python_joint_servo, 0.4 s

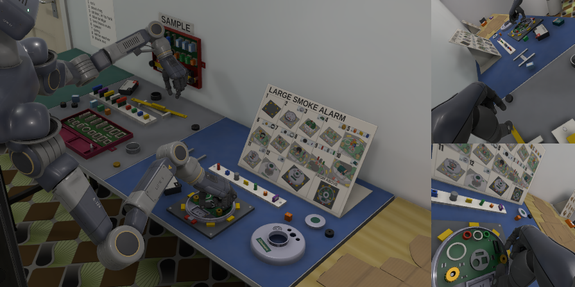R joints 40 48 -79 100 16 -83 57, 536 -143 37, 4 -1 -100, 99 -16 4, 17, tips 17 25 106, 17 69 107, 6 43 74, -10 40 65, -21 39 59. L joints 60 72 -52 47 87 -96 -78, 527 456 115, 0 0 -100, -49 87 0, 12, tips 15 -28 124, 15 -65 125, 7 -44 74, -10 -40 66, -21 -39 59. Torso joints 551. Base. Camera 209 -1402 1070, 21 82 -53, 97 -25 -1
right.servo_j([0.699, 0.846, -1.373, 1.742, 0.279, -1.450, 0.988])
right.gripper.move(0.017)
right.move_thumb(0.017, 0.025, 0.106)
right.move_index(0.017, 0.069, 0.107)
right.move_middle(0.006, 0.043, 0.074)
right.move_ring(-0.010, 0.040, 0.065)
right.move_little(-0.021, 0.039, 0.059)
left.servo_j([1.043, 1.253, -0.909, 0.827, 1.520, -1.674, -1.355])
left.gripper.move(0.012)
left.move_thumb(0.015, -0.028, 0.124)
left.move_index(0.015, -0.065, 0.125)
left.move_middle(0.007, -0.044, 0.074)
left.move_ring(-0.010, -0.040, 0.066)
left.move_little(-0.021, -0.039, 0.059)
torso.move(0.551)
base.move(0.000, 0.000, 0.000)

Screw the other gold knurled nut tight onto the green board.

right.servo_j([0.740, 0.819, -1.392, 1.719, 0.265, -1.398, 0.962])
right.gripper.move(0.013)
right.move_thumb(0.017, 0.027, 0.106)
right.move_index(0.017, 0.065, 0.108)
right.move_middle(0.006, 0.043, 0.073)
right.move_ring(-0.010, 0.040, 0.066)
right.move_little(-0.021, 0.039, 0.060)
left.move_middle(0.006, -0.044, 0.073)
left.move_ring(-0.010, -0.040, 0.065)
